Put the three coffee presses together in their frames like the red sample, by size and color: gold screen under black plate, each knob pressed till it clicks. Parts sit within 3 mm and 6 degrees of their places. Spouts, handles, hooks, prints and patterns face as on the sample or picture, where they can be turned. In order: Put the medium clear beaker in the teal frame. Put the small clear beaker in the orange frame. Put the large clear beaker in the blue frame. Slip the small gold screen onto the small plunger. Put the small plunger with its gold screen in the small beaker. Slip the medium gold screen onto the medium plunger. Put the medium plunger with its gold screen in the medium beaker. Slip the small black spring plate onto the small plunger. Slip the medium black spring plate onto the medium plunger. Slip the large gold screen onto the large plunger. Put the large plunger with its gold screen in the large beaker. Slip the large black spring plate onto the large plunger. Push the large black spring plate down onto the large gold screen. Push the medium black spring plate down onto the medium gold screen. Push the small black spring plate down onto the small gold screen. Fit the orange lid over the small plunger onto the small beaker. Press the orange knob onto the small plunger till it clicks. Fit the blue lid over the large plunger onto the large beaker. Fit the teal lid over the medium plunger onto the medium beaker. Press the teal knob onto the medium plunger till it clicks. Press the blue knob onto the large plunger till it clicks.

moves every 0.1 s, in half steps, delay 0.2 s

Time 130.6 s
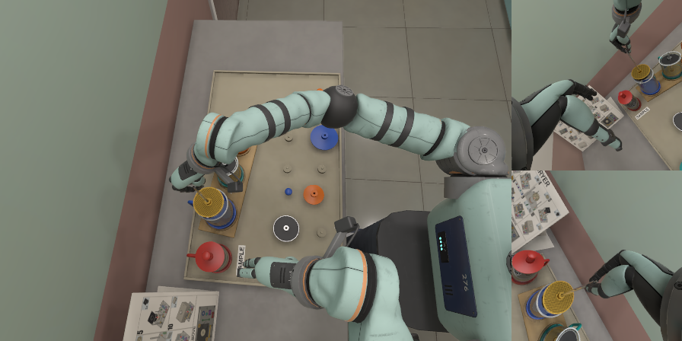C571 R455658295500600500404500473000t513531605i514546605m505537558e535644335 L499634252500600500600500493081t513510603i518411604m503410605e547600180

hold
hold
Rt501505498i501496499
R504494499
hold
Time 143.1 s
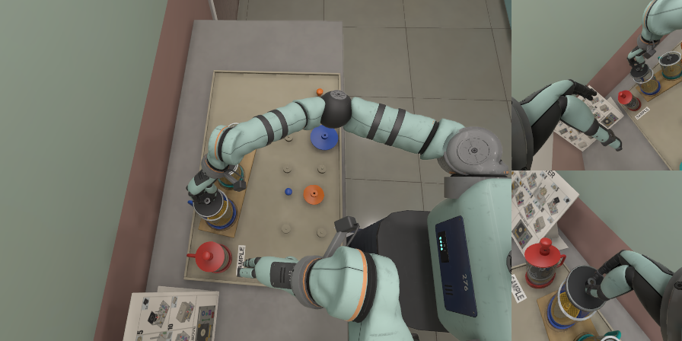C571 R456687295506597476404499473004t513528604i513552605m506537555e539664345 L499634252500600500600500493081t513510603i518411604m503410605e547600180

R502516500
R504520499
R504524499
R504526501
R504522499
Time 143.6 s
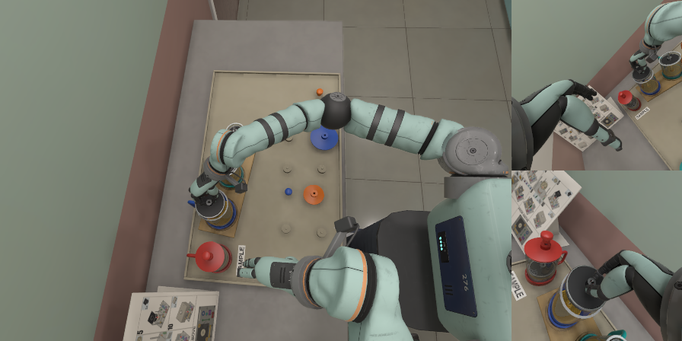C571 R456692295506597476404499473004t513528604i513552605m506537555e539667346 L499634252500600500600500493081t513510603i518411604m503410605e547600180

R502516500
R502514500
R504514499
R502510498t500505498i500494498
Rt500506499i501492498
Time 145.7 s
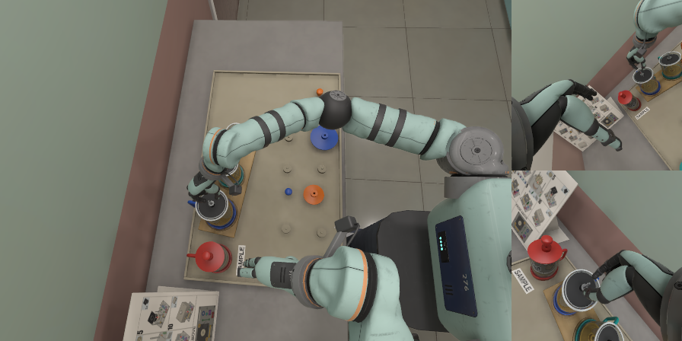C571 R459684295518597484403514480012t513522604i513557605m506537560e537659342 L499634252500600500600500493081t513510603i518411604m503410605e547600180

R528478495514512471500
R528482497514512471500
R528484497514510471500
R530484495512510472500m500500501
R534486494510510472500
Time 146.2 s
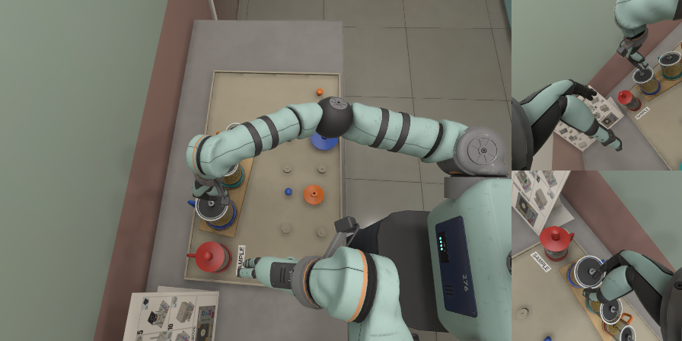C571 R466678295543590493410543495012t513522605i513557605m505536562e534649331 L499634252500600500600500493081t513510603i518411604m503410605e547600180

R538488498508508472500
R540490497506506475500
R536496498504504485500
R530502499
R518502501
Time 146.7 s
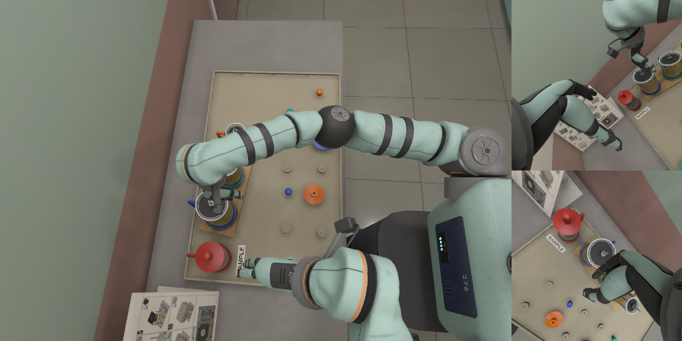C571 R476676293563577495423564506012t513522605i513557605m505536562e533643323 L499634251500600500600500493081t513510603i518411604m503410605e547600180

hold
hold
hold
hold
hold
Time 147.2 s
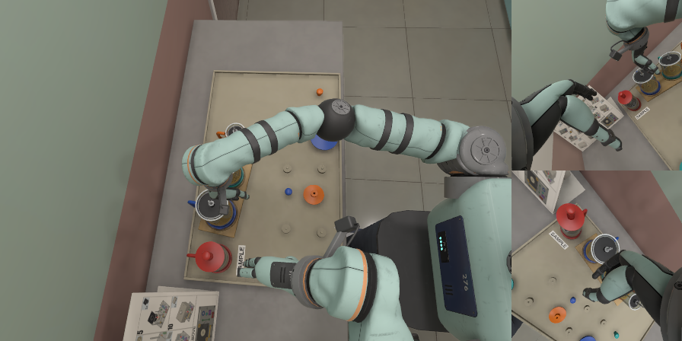C571 R479676294564577495424564506012t513522605i513557605m505536562e533644327 L499634252500600500600500493081t513510603i518411604m503410605e547600180

R506496501
hold
hold
R504498499
hold
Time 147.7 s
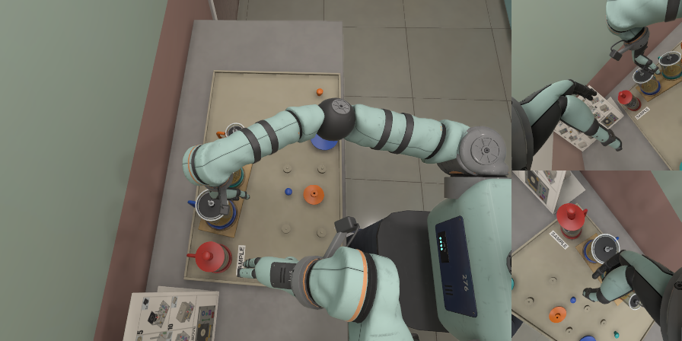C571 R479676294564577495424564506012t513522605i513557605m505536562e533644328 L499634252500600500600500493081t513510603i518411604m503410605e547600180

hold
Rt508504500i500511501m500500505
Rt529516495i502534497m499509526
Rt542532484i510554484m498544543
Rt536546471i511553474m499587522
Rt520538473i513534476m501588495
Rt505525480i509516484m502558478
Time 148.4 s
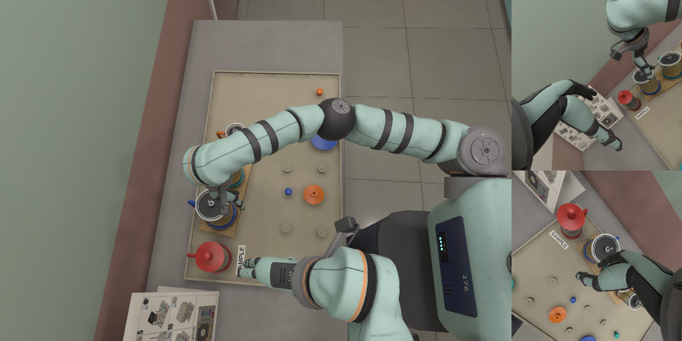C571 R479676294564577495424564506024t547540598i518598600m503555599e533644328 L499634252500600500600500493081t513510603i518411604m503410605e547600180

Rt498509493m501522481
Rt497504498
R504498499t498502499m500502497
R502510498
R499522496
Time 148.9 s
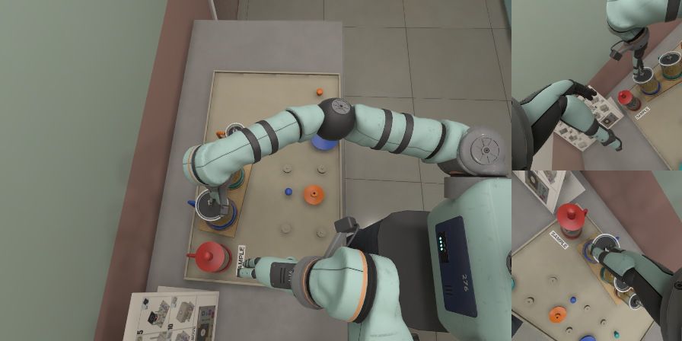C571 R479676294564577495424564506043t558572574i529623578m504631583e533644328 L499634251500600500600500493081t513510603i518411604m503410605e547600180

R497532496500500498500
R495538497
R499532496
R502524498500500498500
R504528499
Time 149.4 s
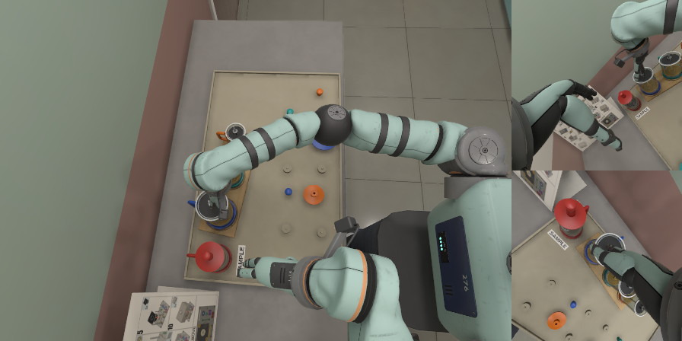C571 R477685293565576495424565506041t557573573i529623578m504630585e532648326 L499634251500600500600500493081t513510603i518411604m503410605e547600180

R504538499
R502544502500500498500m501503496
R500548502499500494500m500503496
R500550502m500503495
R500548502
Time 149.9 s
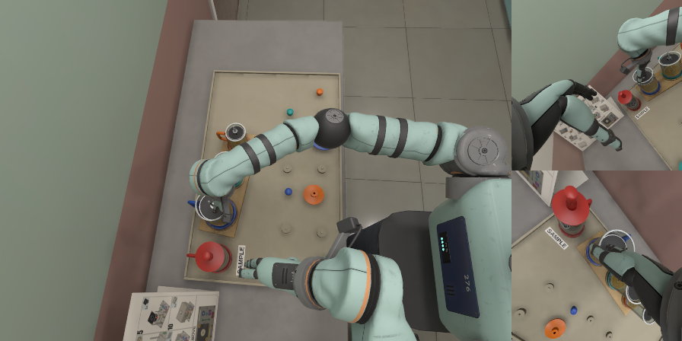C571 R478694292565576495424565506041t557573573i529623578m505631584e532654327 L500634251500600500600500493081t513510603i518411604m503410605e547600180

R502546502501500496500
R504544501m500503495
R506542501499500494500
R504536501m500502495
R502528500m501501496
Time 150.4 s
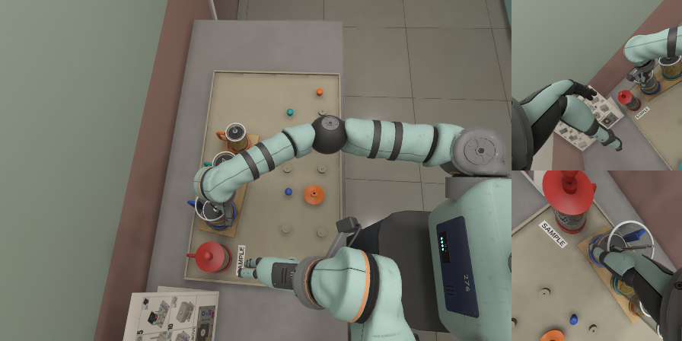C571 R478706293566575495425566506041t557573573i529623578m505631583e532661327 L500634251500600500600500493081t513510603i518411604m503410605e547600180

R502520500m501501495
R502514498m501502494
R502510498m501503493
R502510498
Rm502503496
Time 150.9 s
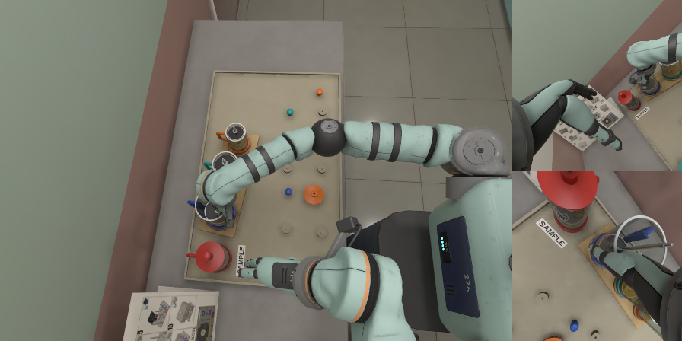C571 R477710292566575495425566506042t557573573i529623578m503632580e532664326 L500634251500600500600500493081t513510603i518411604m503410605e547600180

hold
Rm503503497
hold
Rm503503497
Rm504503497
R502506502
R503500506
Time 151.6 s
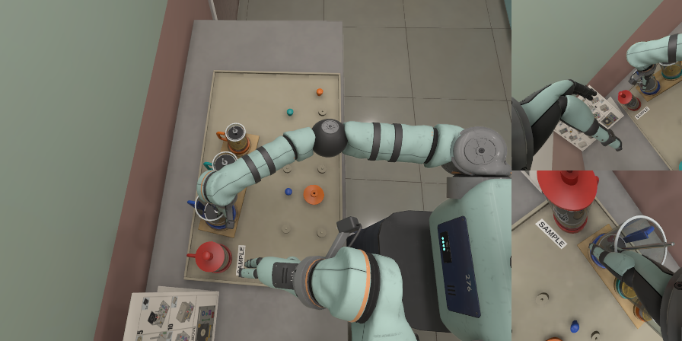C571 R477710292565576495425565507041t557573573i529623578m503631581e532664326 L500634251500600500600500493081t513510603i518411604m503410605e547601180

R503492506m504503496
R505482503m503502497
R506474501
R506468501500498498500
R506452499m501501499
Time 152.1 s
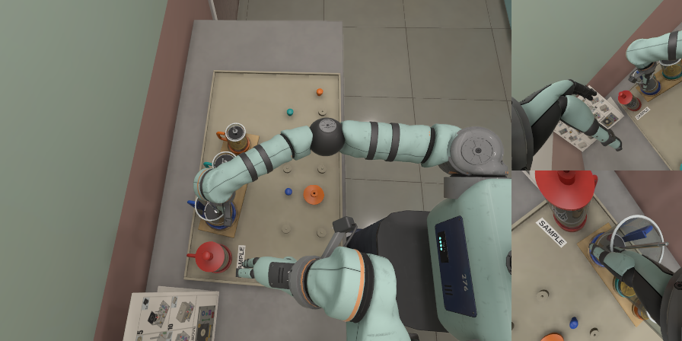C571 R477709293567574495427568506042t557573573i529623578m506633580e532663326 L498634252500600500600500493081t513510603i518411604m503410605e547601180

R506434499m501500500
R504420499m500499501
R502414500m499499502
R502416500m498499502
R504418499m498499502
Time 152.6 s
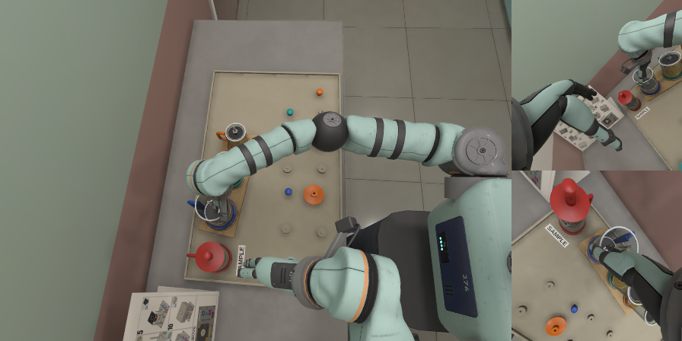C571 R477692293568573495427568506042t557573573i529623578m507633580e532654326 L499634251500600500600500493081t513510603i518411604m503410605e547600179

R506430501
R507450505500502500500
R512470524500504500500
R518484550500508502500
R522498573500514502500
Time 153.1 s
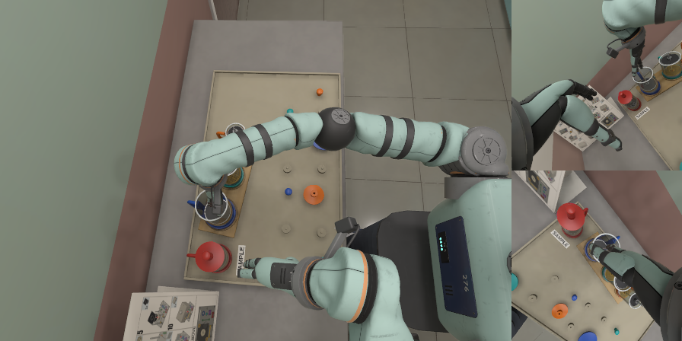C571 R478674294568573494427568506042t557573573i529623578m505632582e532643322 L499634251500600500600500493081t513510603i518411604m503410605e547600180

R527506591500518502500
R529514592501518504500
R527522581500514502500
R519522556500508500500e519526543
R511520529
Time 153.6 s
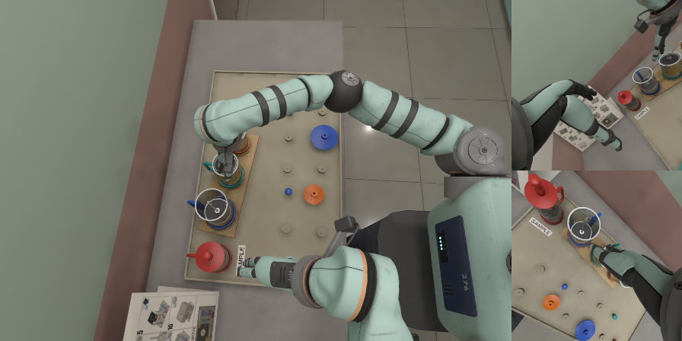C571 R484676316564575485427566517042t557573573i529623578m505632582e539644344 L499634252500600500600500493081t513510603i518411604m503410605e547600179

R506514509
hold
hold
hold
R504498499
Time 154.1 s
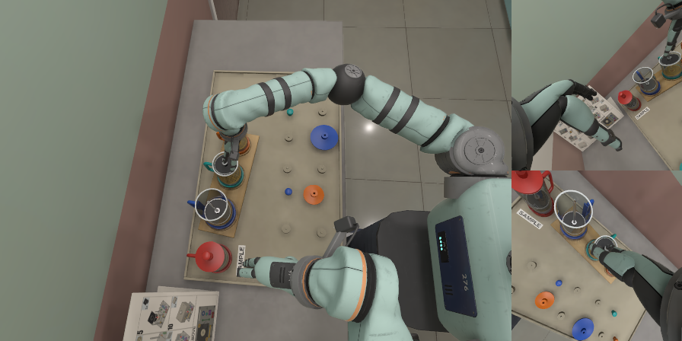C571 R486681322564575484427566519042t557573573i529623578m505632582e543648352 L499634252500600500600500493081t513510603i518411604m503410605e547600180

R502508498
R499520496
R497530494500500502500
R495538493
R497534494
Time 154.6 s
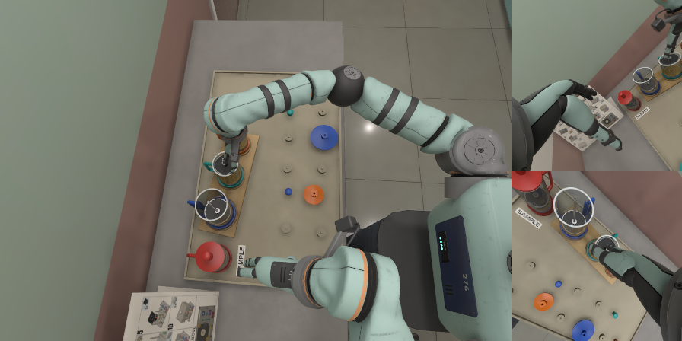C571 R485684322564575484427566519042t557573573i529623578m505632582e543649351 L499634252500600500600500493081t513510603i518411604m503410605e547600180

R502524498
R504522497
R504526499
R504532497
R502542500
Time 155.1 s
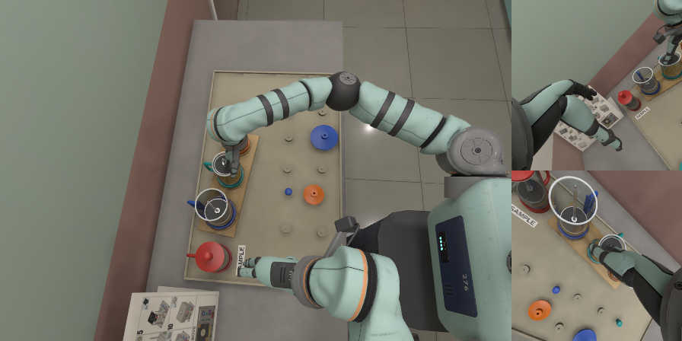C571 R484693321563576484426565519042t557573573i529623578m504632582e542655352 L499634252500600500600500493081t513510603i518411604m503410605e547600180

R500546500
R500548500
R502544500m500499501
R506540499m501499500
R506532499
